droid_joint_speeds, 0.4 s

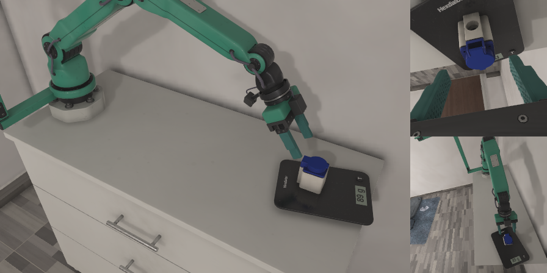R joints -3 49 64 34 0, 721 34 131, 55 3 -83, -5 100 0, 72. Camera 877 -633 679, -41 66 -63, 85 52 -1

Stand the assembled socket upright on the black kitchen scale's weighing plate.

[0.00, -0.01, 0.01, 0.00, 0.00, 0.35]
